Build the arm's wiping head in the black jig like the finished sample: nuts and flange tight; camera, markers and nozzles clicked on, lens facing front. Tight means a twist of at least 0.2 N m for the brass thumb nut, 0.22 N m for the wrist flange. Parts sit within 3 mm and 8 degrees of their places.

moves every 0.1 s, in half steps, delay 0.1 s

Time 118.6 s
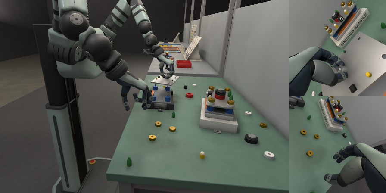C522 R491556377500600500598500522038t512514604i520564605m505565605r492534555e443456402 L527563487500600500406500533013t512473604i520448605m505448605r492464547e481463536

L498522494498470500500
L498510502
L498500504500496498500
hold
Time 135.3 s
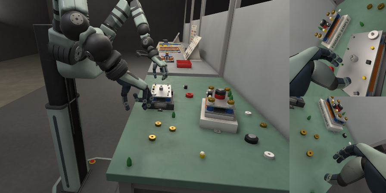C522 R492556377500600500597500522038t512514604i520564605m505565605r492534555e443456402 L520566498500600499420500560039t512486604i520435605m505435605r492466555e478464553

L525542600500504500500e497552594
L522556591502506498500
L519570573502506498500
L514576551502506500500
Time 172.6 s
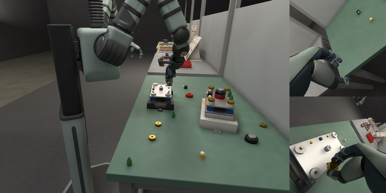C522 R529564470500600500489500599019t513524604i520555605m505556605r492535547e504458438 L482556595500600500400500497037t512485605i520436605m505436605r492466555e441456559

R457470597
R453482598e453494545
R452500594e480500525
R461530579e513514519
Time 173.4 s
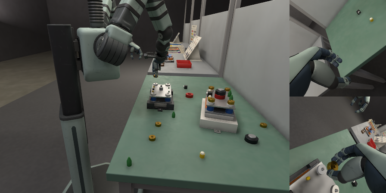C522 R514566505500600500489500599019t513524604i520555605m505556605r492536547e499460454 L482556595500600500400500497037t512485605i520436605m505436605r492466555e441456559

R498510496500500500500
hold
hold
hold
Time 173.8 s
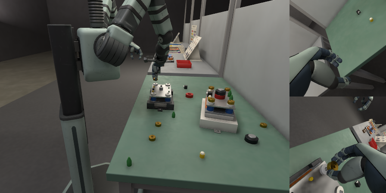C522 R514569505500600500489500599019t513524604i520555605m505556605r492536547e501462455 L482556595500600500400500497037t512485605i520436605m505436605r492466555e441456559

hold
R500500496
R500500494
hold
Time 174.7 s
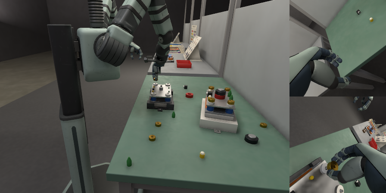C522 R515570505500600500489500599019t513524604i520555605m505556605r492536547e501462455 L482556595500600500400500497037t512485605i520436605m505436605r492466555e441456559

R498518500
R500514500
R500512498
R498510496
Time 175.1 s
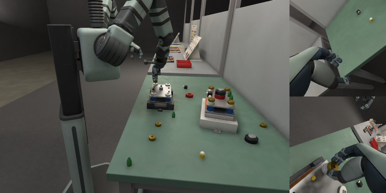C522 R514572505500600500489500599019t513524604i520555605m505556605r492536547e503464457 L482556595500600500400500497037t512485605i520436605m505436605r492466555e441456559

R498508496
R498506498
hold
hold
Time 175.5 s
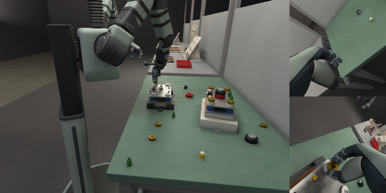C522 R514574505500600500489500599019t513524604i520554605m505556605r492536547e504465457 L482556595500600500400500497037t512485605i520436605m505436605r492466555e441456559

Rt502516495i498491498m499492498e513500485
R498504498t502517494i498491497m499492497r500501500e537504457
Rt502518494e554510438
Rt503517495e557518432
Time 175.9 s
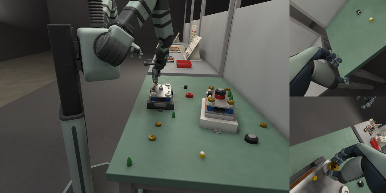C522 R514574505500600501489500599018t512523604i520554605m505555605r492536547e507465453 L482556595500600500400500497037t512485605i520436605m505436605r492466555e441456559

Re558526434
Rt503519493i499491497e556532436
Re552540440
Re550546442
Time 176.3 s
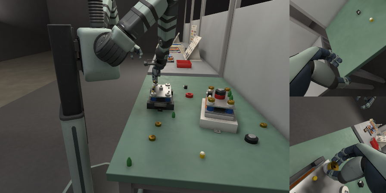C522 R514574505500600500489500599018t512524604i520554605m504555605r492537547e519470440 L482556595500600500400500497037t512485605i520436605m505436605r492466555e441456559

Rt503520493i499490497m500492497e547552449
Rt503521493e543556455
Ri498489497m500491497e539560459
R496502498e538564463
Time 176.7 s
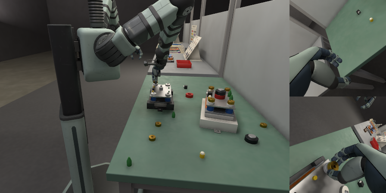C522 R515574505500600500489500599018t513524604i521554605m504555605r492537547e529480428 L482556595500600500400500497037t512485605i520436605m505436605r492466555e441456559

Rt502519494i498490497m500492497e532564470
R498502498500526500500e517538491
R498504498500564500500t502517494i499491497m501493497
R498504498500586498500t502516495m501493498
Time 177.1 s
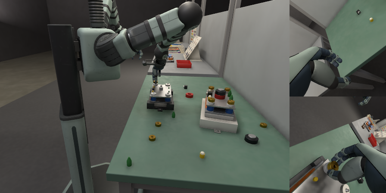C522 R515574505500600500502500600018t512524604i520554605m504555605r492537547e535492423 L482556595500600500400500497037t512485605i520436605m505436605r492466555e441456559

R498502498500586498500
R498502498500584500500t503516495e446440616
R498504498500582500500
R500504496498582500500m499492497
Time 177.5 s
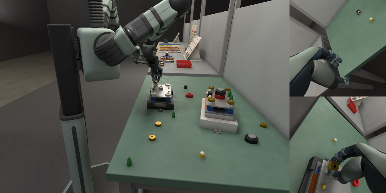C522 R514574505500600501559500581018t511524604i521554605m506556605r492537547e528482440 L482556595500600500400500497037t512485605i520436605m505436605r492466555e441456559

R500504496498588500500t504515495
R500504496498594498500t503512497i498493498m499494498
R500504496500598498500t501505499i499497499m500498499e434508585
R500504496500594498500t499500500i501500500m501501500e468532564
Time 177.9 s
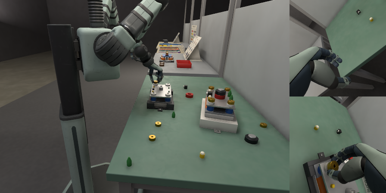C522 R514574505500600500595500530018t512524604i520554605m505556605r492537547e511475465 L482556595500600500400500497037t512485605i520436605m505436605r492466555e441456559

R498504496500564500500t499500500i500501500
R498504496500522500500t499499500m501501500
R500502496500464500500i499501500m500501500e499480480
R498500494500418500500t500498500i500502500m500503500
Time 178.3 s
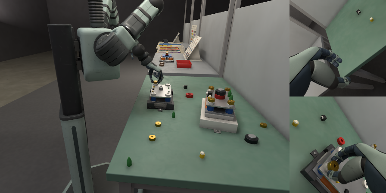C522 R514574505500600500600500497022t511522604i521556605m506558605r492537547e507479473 L482556595500600500400500497037t512485605i520436605m505436605r492466555e441456559

R498500494500400500500t501494500i500506500m500506500r500499502
R498500496502402502500t501494500m500504500r500499504
R500502498502408502500t501496500i499504499r500499504
R500502498502414500500i499501500m499500500r500499505
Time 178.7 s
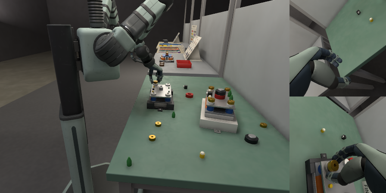C522 R514574505500600500579500561032t512517604i521562605m506562605r492536549e515475459 L482556595500600500400500497037t512485605i520436605m505436605r492466555e441456558

R500500498500418500500t501500500r500499504
R498500498500418500500r500499504e567564373
R498500498502416500500
R500502498502414500500
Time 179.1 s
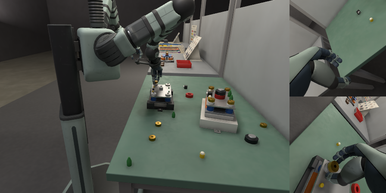C522 R514574505500600500532500595033t512517604i520562605m505562605r492534554e531485434 L482556595500600500400500497037t512485605i520436605m505436605r492466555e441456559

R500502498500404500500
R500502500500392500500
R500502500502386500500
R500502500502386500500e503504546
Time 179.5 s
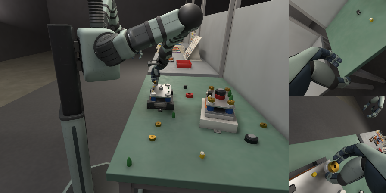C522 R515574505500600500462500593033t513517604i520562605m505562605r492534555e536493422 L482556595500600500400500497037t512485605i520436605m505436605r492466555e441456559

R500502498500386500500
R498502498500386500500t500501500i500498500m500498500
R498502498500386500500t500505500i500495500m500495500
R496500498500394500500i500494500
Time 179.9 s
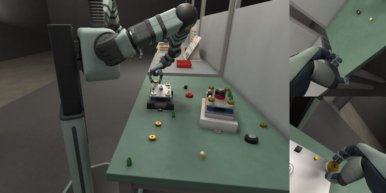C522 R515574505500600501407500536032t513517604i520561605m505561605r492534555e535492436 L482556595500600500400500497037t512485605i520436605m505436605r492466555e441456559

R498500498500432500500i500494500m500495500
Rt500504500i500495500m500495500
R500502494t500499500i500499500m501500500
Rt500508498i499496498m500498498
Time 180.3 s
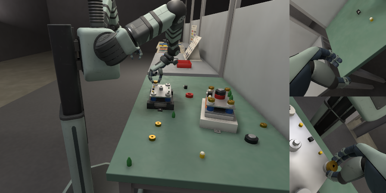C522 R515574506500600501400500496022t513521605i520556606m505555605r492534555e528487452 L482556595500600500400500497037t512485605i520436605m505436605r492466555e441456559

Rt502515495i499492497m500495497r500500498
Rt502516495m499493497
R496500500i499492498m500493498r500500498
R494500498t501514496r500500498
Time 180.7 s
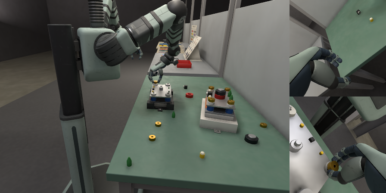C522 R515574505500600500400500496019t513524604i520555605m505555604r492534553e528487452 L482556595500600500400500497037t512485605i520436605m505436605r492466555e441456559

Rt501516495i498491497m500493498r500500498
Rt501519494i498490497m500492497r500500498
Rt502522493i498489497m499491497r500500498
Rr500500498
R498500498500520500500t502522492i499490497m500492497r500500498
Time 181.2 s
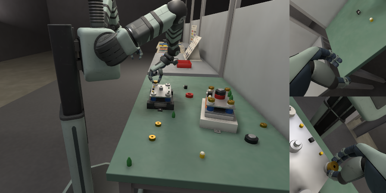C522 R515574505500600500400500496018t513523604i519553605m505554604r492534551e528487452 L482556595500600500400500497037t512485605i520436605m505436605r492466555e441456559

R498500498500558500500t502521493m500493497r500501498
R500500498500588500500t502520493i499491497m500494497r500501498e543534401
R500498496500598500500t501516495i499493498m500495498
R498498496502600500500t501512497i499495498m500497499r500501498
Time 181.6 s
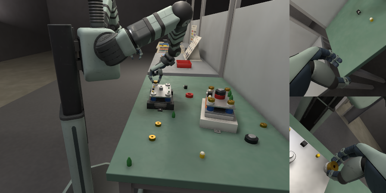C522 R515574505500600500405500531018t512523604i520553605m505554604r492535548e533490440 L482556595500600500400500497037t512485605i520436605m505436605r492466555e441456559

R496500498502600500500m500495498
R496500498500600500500t503514496i498493498m500494498
R496500498500600500500t503517495i498492498m500493497e501504460
R498500498500600500500t504519494i498491497m500492497
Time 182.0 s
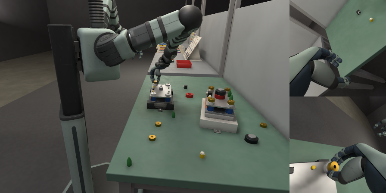C522 R515574505500600500449500586019t511523604i520554605m505555605r492536546e536494424 L482556595500600500400500497037t512485605i520436605m505436605r492466555e441456559

R498500498500598500500
R498500498500594500500
R496500498500588500500
R496500498500582498500
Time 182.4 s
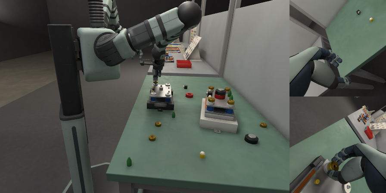C522 R515574505500600500516500599018t511524604i520554605m505555605r492536546e534490426 L482556595500600500400500497037t512485605i520436605m505436605r492466555e441456559

R496500498498580498500e440440620
R498500496498578498500
R498500496500562498500
R498500496500534498500
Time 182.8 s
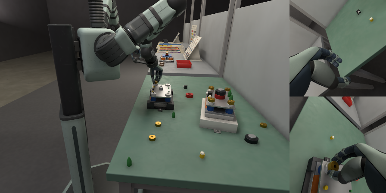C522 R514574505500600500568500574018t511524604i520554605m505556605r492536546e524479449 L482556595500600500400500497037t512485605i520436605m505436605r492466555e441456559

hold
hold
hold
R500500496498540500500
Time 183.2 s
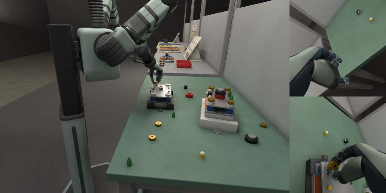C522 R514574505500600501578499563018t512524604i520555605m505556605r492536546e519477455 L482556595500600500400500497037t512485605i520436605m505436605r492466555e441456558

R500500496496582500500t503513496i499492497m500493497
R500498498496604498500t500504499i500497499m500498499e426500587
R498498498500598498500t499500500i499500500m500501500e466528565
R500500496502564498500t499499500i500501500
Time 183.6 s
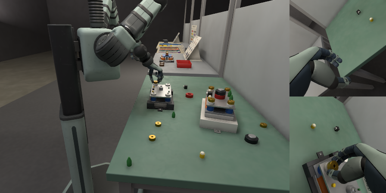C522 R514574505500600499598500522019t513524604i520555605m505556605r492536546e508476469 L481556595500600500400500497037t512485605i520436605m505436605r492466555e441456559

R500500494500518500500m500500499
R500500494500460500500t500499500i500501500m500500499e502478476
R500502494500416502500t500498500i500503500m500503500
R498502496500400500500t501494500i499506500m500505501r500499503
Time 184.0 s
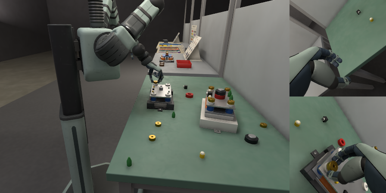C522 R514574505500600500600500506023t512522604i520557605m505557604r492536546e507478471 L482556595500600500400500497037t512485605i520436605m505436605r492466555e441456558

R498502496500402500500i500504500r500499504
R500502498502408502500t501496500r500500505
R500502498502414502500r500499505
R500502498502418500500r500499504
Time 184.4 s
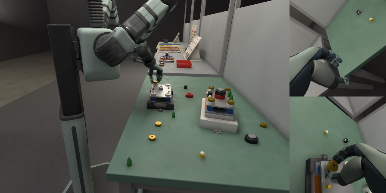C522 R514574505500600500573500569032t512517604i520562605m505562605r492535550e521477452 L482556595500600500400500497037t512485605i520436605m505436605r492466555e441456559

R498502496500416500500r500499504e563566373
R498500498500414500500
R500500500502410500500
R500502500502400500500
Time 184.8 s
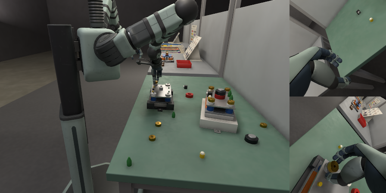C522 R514574505500600500522500598033t513516604i520562605m505562605r492534555e534489427 L482556595500600500400500497037t512485605i520436605m505436605r492466555e441456559

R500502498500390500500
R500502498500386500500e506512522
R500502500500386500500
R500502500502386502500
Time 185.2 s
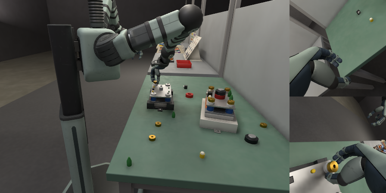C522 R515574505500600500449500586033t513516604i520562605m505562605r492534555e536494423 L482556595500600500400500497037t512485605i520436605m505436605r492466555e441456559

R498500498500386500500t500502500i500497500m500497500
R498500498500386500500t500505500i500495500m500495500
R498500498500400500500i500495500m500495500
R498500498500442500500t500504500i500495500m500495500
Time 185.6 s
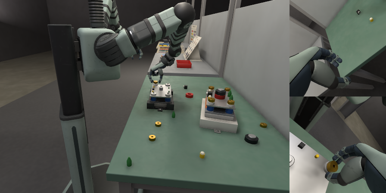C522 R515574505500600500402500522029t513518604i520559605m505560605r492534555e532490443 L482556595500600500400500497037t512485605i520436605m505436605r492466555e441456559

R498502496500480500500t500503500i500496500m500495500
Rt500503500i500499500
Rt500501500i499498500m500499500
Rt501510497i499494498m500495497r500500499
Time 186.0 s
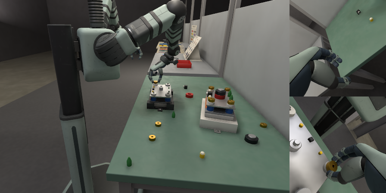C522 R515574505499600501400500496021t512521604i520556606m505555606r492534555e528487452 L482556595500600500400500497037t512485605i520436605m505436605r492466555e441456558

Rt502518494i498489496m500491495r500500497
R498502498500532500500t503521493i498487496m499489495
R498502498500576500500t503521493e544530413
R500502498500604500500t502522492m499489496r500500498
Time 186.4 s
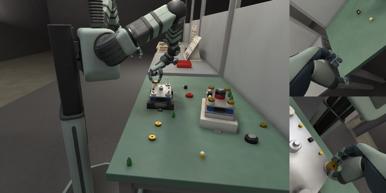C522 R515574505500600500400500504018t513523604i520555605m505554604r492534553e529488449 L482556595500600500400500497037t512485605i520436605m505436605r492466555e441456559

R498502496500612500500m500491496r500500498
R498502498500614500500t502520493m501491496r500500498
R496500498500614500500t502519494r500500498e508518421
R496502498500614500500t503518495i499490497m500491497r500500498
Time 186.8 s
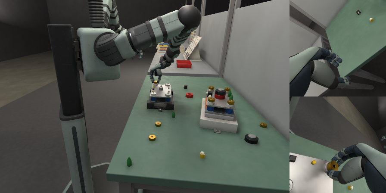C522 R515574505500600500431500573018t512524604i520555605m504554605r492534551e536494427 L482556595500600500400500497037t512485605i520436605m505436605r492466555e441456559

R496502498500612500500t503517495m500492497r500500498
R496500498500604500500t503516495i499492497r500501498
R496502498500596498500t503514496i499493498m500493498
R496502498500588498500t503513496e470446588
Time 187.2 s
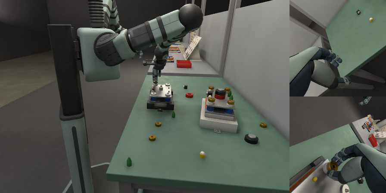C522 R515574505500600500504500600018t512523604i520554605m505554605r492534549e535493423 L482556595500600500400500497037t512485605i520436605m505436605r492466555e441456559

R496500498500584498500r500501499
R496502498500582500500
R496502498498584498500m500492497
R496502498498588498500e411462625
